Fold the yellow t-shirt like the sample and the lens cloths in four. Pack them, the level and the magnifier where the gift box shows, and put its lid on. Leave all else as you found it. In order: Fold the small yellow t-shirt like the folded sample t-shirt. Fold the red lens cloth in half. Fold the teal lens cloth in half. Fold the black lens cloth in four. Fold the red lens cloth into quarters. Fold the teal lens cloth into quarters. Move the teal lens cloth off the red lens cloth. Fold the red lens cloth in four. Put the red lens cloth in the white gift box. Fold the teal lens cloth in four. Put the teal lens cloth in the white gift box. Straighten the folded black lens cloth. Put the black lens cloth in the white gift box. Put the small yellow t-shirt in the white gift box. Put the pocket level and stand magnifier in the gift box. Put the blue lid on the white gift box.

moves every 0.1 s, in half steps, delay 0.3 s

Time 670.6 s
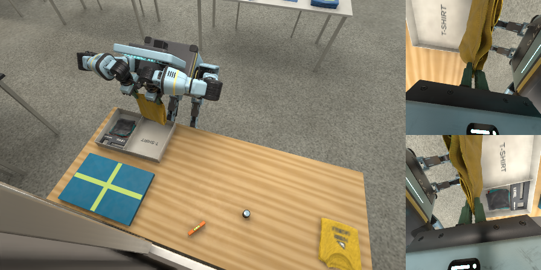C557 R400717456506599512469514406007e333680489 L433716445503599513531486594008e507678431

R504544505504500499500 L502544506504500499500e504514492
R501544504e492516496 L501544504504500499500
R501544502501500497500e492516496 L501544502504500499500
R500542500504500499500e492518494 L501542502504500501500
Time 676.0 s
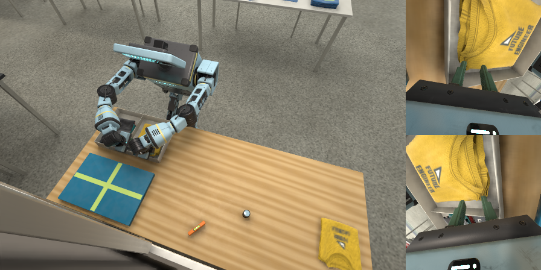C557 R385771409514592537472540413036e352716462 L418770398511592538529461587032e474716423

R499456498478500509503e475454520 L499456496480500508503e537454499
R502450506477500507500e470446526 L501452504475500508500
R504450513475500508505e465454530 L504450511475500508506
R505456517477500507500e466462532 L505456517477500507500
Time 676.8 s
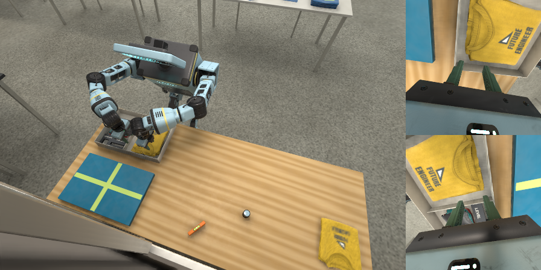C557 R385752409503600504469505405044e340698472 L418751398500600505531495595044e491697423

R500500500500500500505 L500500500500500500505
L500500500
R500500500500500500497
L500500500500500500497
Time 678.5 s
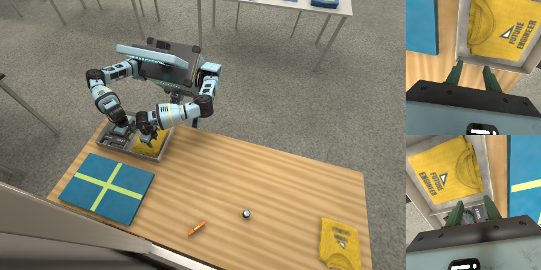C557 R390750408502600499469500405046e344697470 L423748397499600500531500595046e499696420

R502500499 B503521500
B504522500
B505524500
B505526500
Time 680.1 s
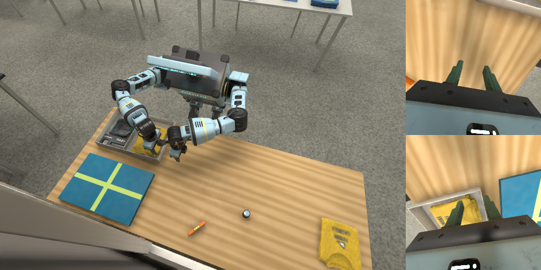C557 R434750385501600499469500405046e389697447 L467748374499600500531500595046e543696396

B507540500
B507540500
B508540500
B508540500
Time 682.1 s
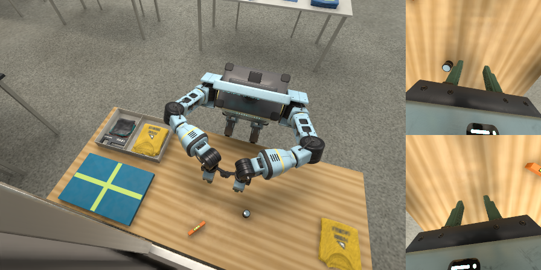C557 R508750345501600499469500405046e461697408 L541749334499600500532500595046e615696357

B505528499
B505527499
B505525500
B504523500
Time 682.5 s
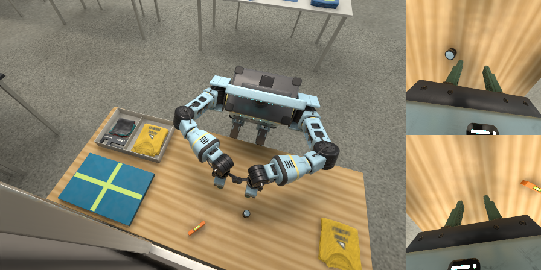C557 R520750339501600499469500405046e473697401 L553749327499600500532500595046e628696350

B504522500
B503520500
B503518500
B503516500
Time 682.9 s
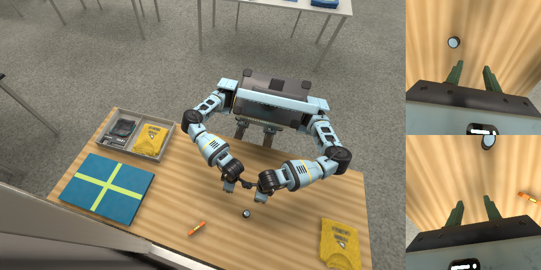C557 R530750333501600499468500405046e483697396 L563749322498600500532500595046e637696345

B503514500
B502512500
B502510500
B502509500
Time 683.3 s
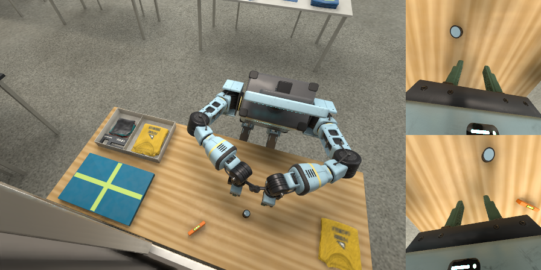C557 R537750330501600499468500405046e491697392 L570748318498600500532500595046e645696341

B501507500
B501504500
B500502500
hold
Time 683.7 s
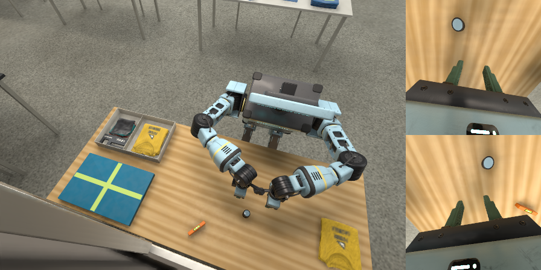C557 R542750327501600499468500405046e495697390 L575748316499600500532500595046e650696338

hold
hold
hold
R490502495499508498500 L497502499501498502500
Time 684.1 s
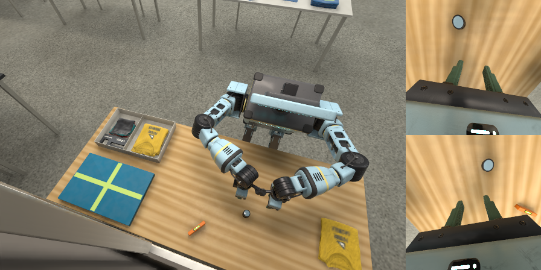C557 R542750327501600499468500405046e496697390 L575749316499600500532500595046e650696338

R482504489497516499500 L496504499501494502505
R470506484497526497500 L495506497501490504500
R462506480497532497500 L492506496500488506500
R460506479497534497500 L492506496500488506500
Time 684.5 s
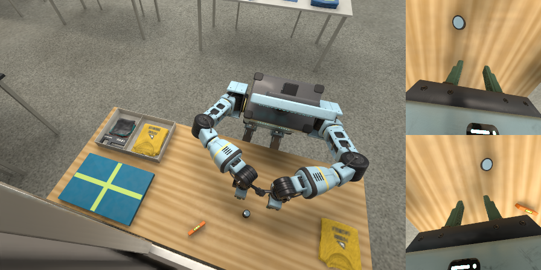C557 R541750326502600499465500406046e495697390 L575749315498600500531500595047e650696338

R459508477494536495500 L492506496500488506500
R457508478494536495500e486502509 L492508496500486506500
R460508479497536497503 L491508497502486508500
R459506477497536497500 L492508496502488508500
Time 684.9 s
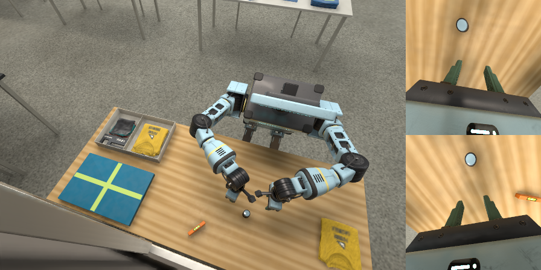C557 R532751321504600494440498420046e492699392 L573750315493600500521501598051e651697337

R457508478496534495497 L492506496500488506504
R457506478494534495500 L491506497500486506500
R459506477495536497500 L492506496500486506500
R459506477495536497500 L492508496502488506500
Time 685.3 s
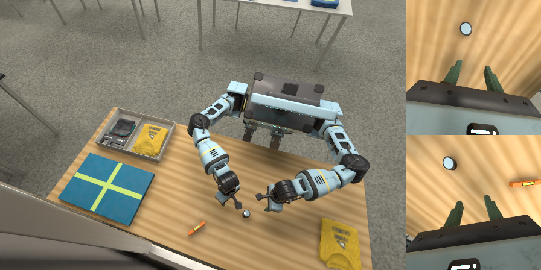C557 R524753317505599491423498436049e490700393 L572752314488599501512501599051e652698337

R459508477494536495500e496500501 L492508494502488506500
R457508478496536495500 L490506495501486508500
R457506478497534497500 L492506496501486508500
R466508477495534497503 L491510497500488506500e503496501
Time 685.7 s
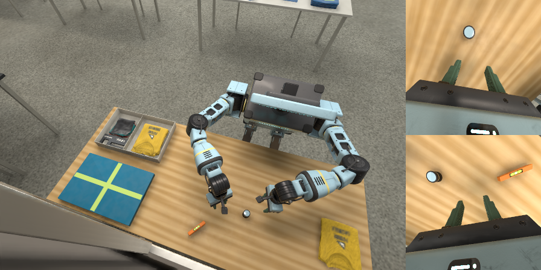C557 R514755311505599485407499463045e488701394 L570753313483599500501500600055e652700336

R472512479494536500500 L489512497500488506500e500500500
R477514480494536502500 L487510498498488507500e499504498
R481514479494534502495 L486512496498488507500
R485514480494534502500 L486514494498488507500
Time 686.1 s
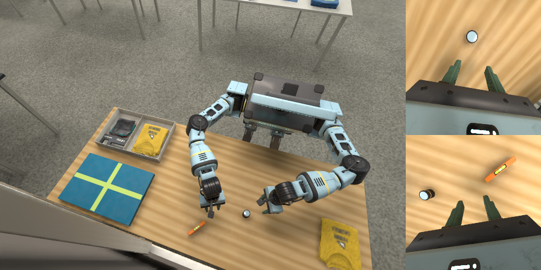C557 R507756307503598481401500485048e488702393 L568755312479598498492500600055e653700336

R485516480494536502494 L486514496498488507500
R483514480493536504500 L486512496498488507500
R483514480493536504500 L486512496498486507504
R483516480494534502500 L484512497498486507500
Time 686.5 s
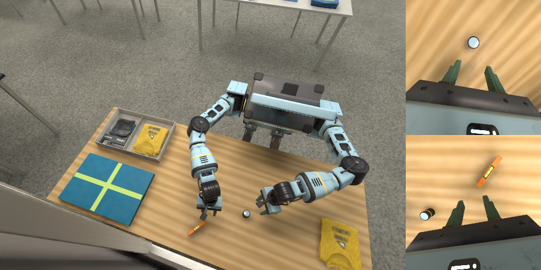C557 R502759303496597477401498512042e490704392 L565758311474596495483501598055e653701336

R484516482494534502500 L486512496498488507497
R482516483494536502503e522502483 L486512496498488507500
R483514480494536502500 L486512496496488508500
R483514480495534504496 L488512495498488507500
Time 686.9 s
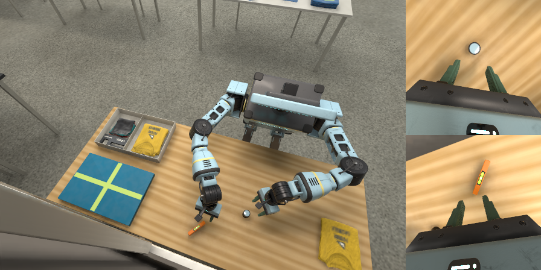C557 R498763298486596475409497542042e493706388 L561761310469595490472501596057e653703336

R484516482495534504495 L488512495498488507500e496496501
R484516482494536502500 L486512496498486507500
R483514485494534502500 L486510496498488507500
R486512488495528504500 L488510495498490507500
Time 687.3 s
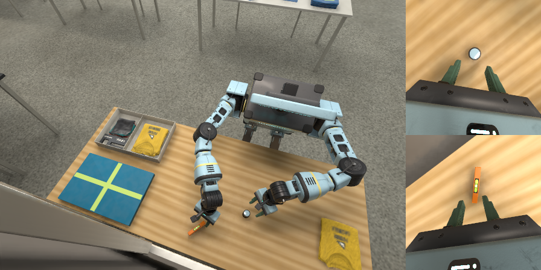C557 R495766294478594475421498562040e498707385 L559763309466593486464501593056e652704335

R491510490497520503500 L491508497499492504500
R496504493498510501500
hold
hold
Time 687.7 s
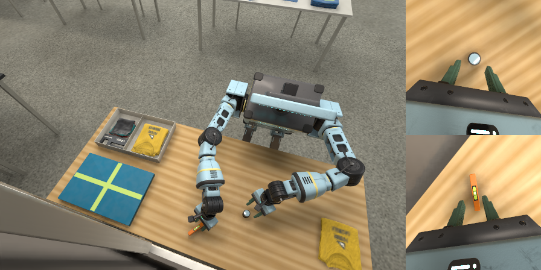C557 R492769291470593478439500580040e505712380 L556766308462591481455500589056e651704336

hold
R497508499500500500503 L497508499
R494516500500502500496 L495518497498500501497
R489526499 L492528496500500500507
R485530499500502500489 L490534495500500500500
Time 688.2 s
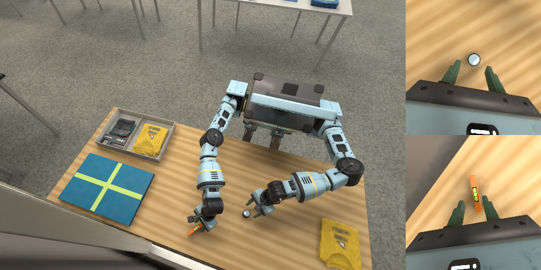C557 R491769291470593478440500580040e506712380 L556766308462591481455500589056e650704336

R486534496 L486538494
R487534493 L486536494500500500496
R490528495 L490528495
R494518495 L492520496
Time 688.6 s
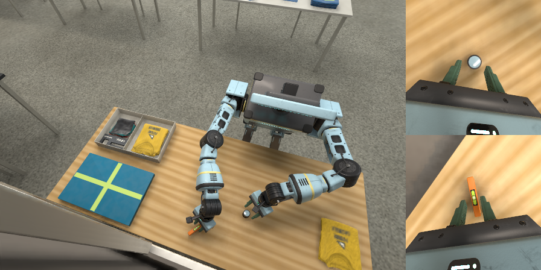C557 R489774290470593478441500581032e506716379 L554771307462591481455500589053e648707335

R499508498 L496510499
R500502500500500500503
R498500501
R498500501500500500496
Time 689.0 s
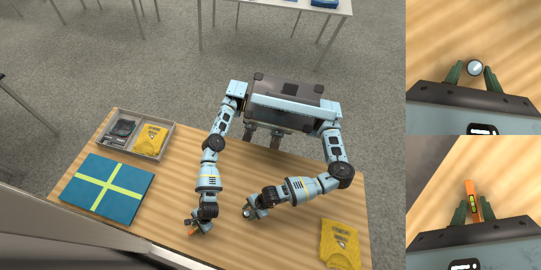C557 R487780289470593478441500581032e509721378 L551778306463591481455500589049e645712335

hold
hold
R500500500500502500493 L500500500500500500493
hold
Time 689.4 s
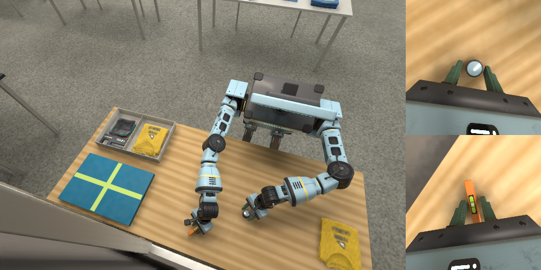C557 R487780289470593478441500581031e509721378 L551778306462591481455500589049e645712335

R502500499500500500497 L500500500500500500497
hold
R500500500500500500493 L500500500500500500493
hold
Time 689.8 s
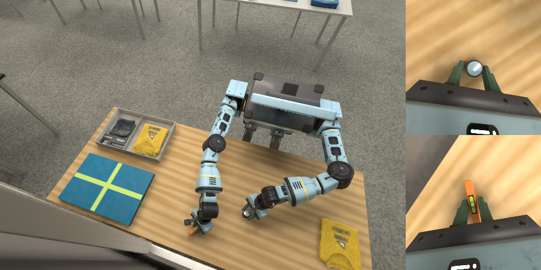C557 R487780289470593479442500582024e509721378 L551778306462591481455500589042e645712335

R500500500500500500495 L500500500500500500494
hold
R500500500500500500494 L500500500500500500493
L500500500500500500504
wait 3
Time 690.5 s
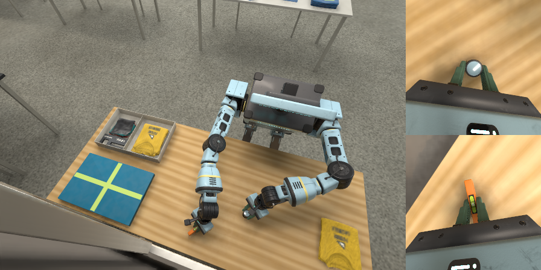C557 R487780289470593479442500581015e509721378 L551778306462591481455500589035e645712335

hold
R500480500 L500492500
R500462500500498500500 L500482500e501484502
R507448502498492501500 L500468500
R514450506500484500500 L500462500
R522462510500476500500 L509466501
R531476511500468500500 L520470502
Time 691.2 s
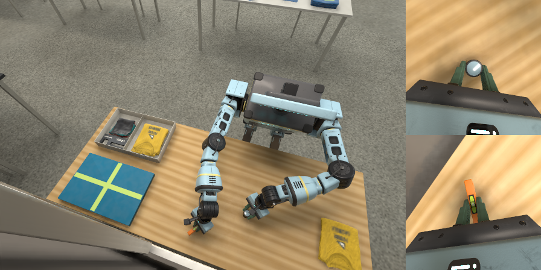C557 R487775289470593478441500581015e509719378 L551775306462591481455500589035e645710335

R533482513500464500500 L531478505
R536482514500462500500 L537482505
R534484514500464500500e474470523 L539484504e538484501
R534484514500464500500e478470522 L539486504e537482503
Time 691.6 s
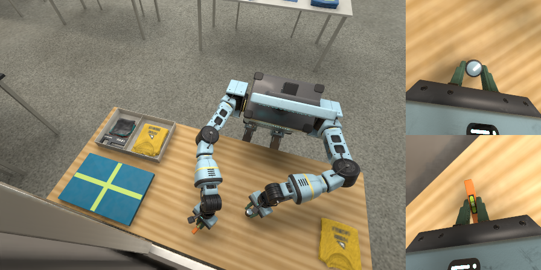C557 R494767292476593471423500564015e499710384 L555768307462591481455500589035e650706335

R534482514499464498500e477482520 L539486504
R534482514499464498500 L539484504
R532486515500464500500 L539484504
R534484514500464500500 L537486505
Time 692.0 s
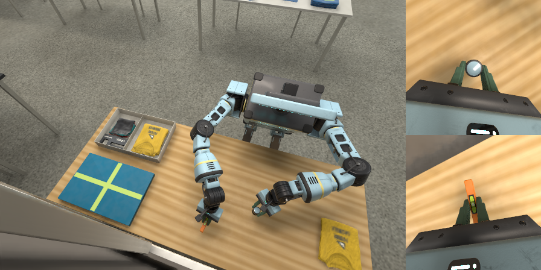C557 R500764294483593466410500544015e494705388 L563765308462591481455500589035e657703335

R534482514500464500500 L537486505
R534484514500464500500 L540484506
R538488515500464500500 L540484506
R543490516500464500500e494492508 L539486504
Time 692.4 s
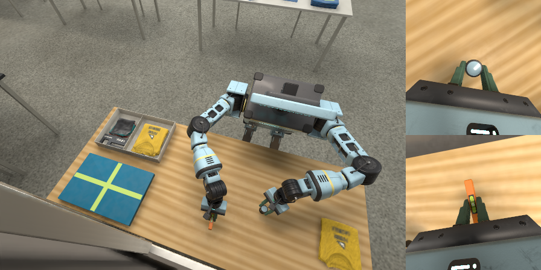C557 R508761298493593463402500517015e490703392 L571762309462591481455500589035e665701336

R545494515500464500500 L539490504
R548496514500464500500 L540492506e539494511
R550498513500464500500 L540494506e540492513
R550498513499464498500 L542496506e540496513
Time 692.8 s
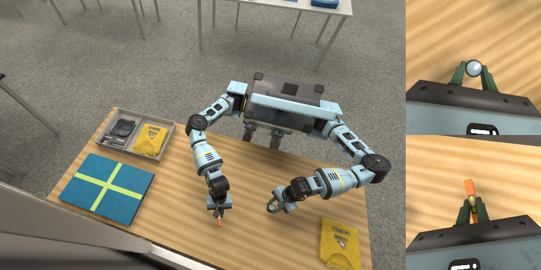C557 R516758301504593463401500490015e488702394 L580758310462591481455500589035e674700337

R551498515500464500500 L542496506
R551498515500464500500 L540496508
R551498515500464500500 L540496508
R551498515500464500500 L542496506
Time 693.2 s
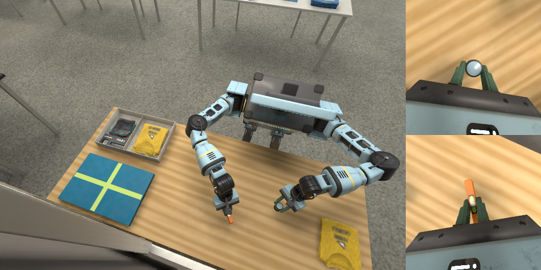C557 R527758304514593465407500463015e487703394 L589757311462591481455500589035e683699340

R551498515500464500500 L542496506
R548498514500464500500e513502489 L540496506
R549498516499464498500e513500489 L540496506
R549498516499464498500 L542496508
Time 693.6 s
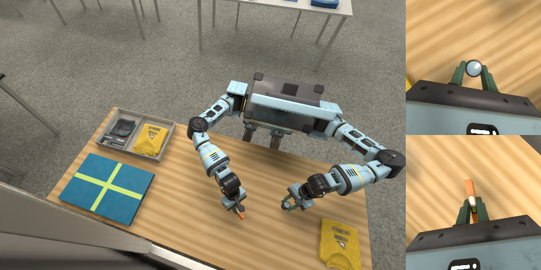C557 R539757307523593470421500439015e489705392 L598756313462591481455500589035e692700343

R549498516500464500500 L542496506
R549500516500464500500 L542496506
R549496516500464500500 L542496506e534504523
R547498517500464500500 L540496506e533502523
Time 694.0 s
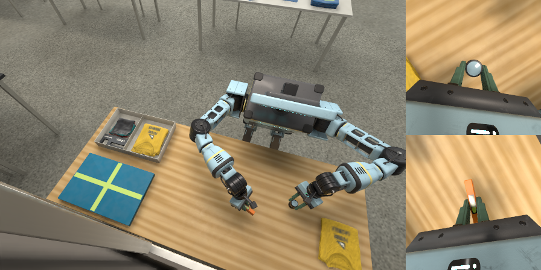C557 R551757311531593479444500417015e493707388 L608755314462591481455500589035e703702348

R538498513500472500500 L531496505
R526500509500480500500 L522498503
R514498504 L511498503
hold
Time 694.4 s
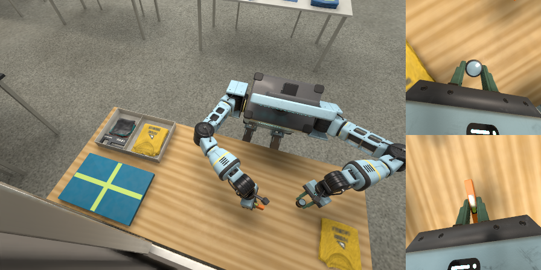C557 R560757314535593487465500406015e496708386 L616755315462591481455500589035e709702352

R500500500500500500500 L500500500
hold
hold
B500499500
B500498500
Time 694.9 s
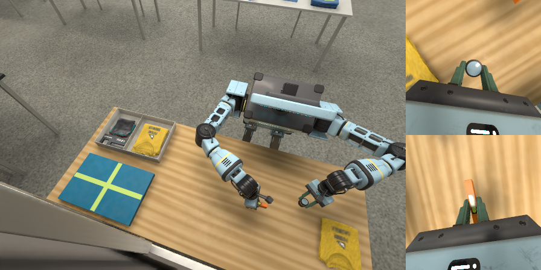C557 R563756315536593489471500404015e499709384 L618754316462591481455500589035e711703353

B499496500
B499494500
B499493500
B499492500
B499490500
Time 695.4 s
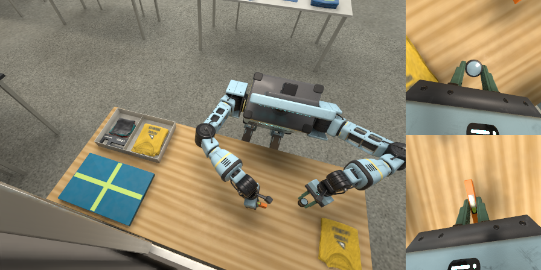C557 R562757315536593490471500404015e498709385 L618755316462591481455500589035e710703354

B499488500
B498487500
B498485500
B498484500
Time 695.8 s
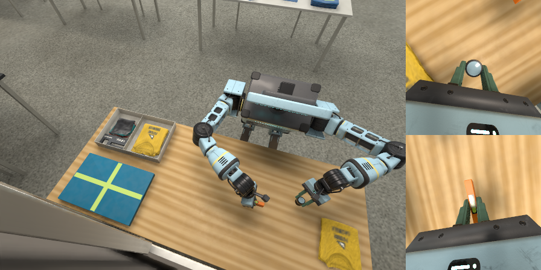C557 R559757317536593489471500404015e494709386 L614755317462591481455500589035e707703355

B498482500
B497481499
B497479499
B497478500
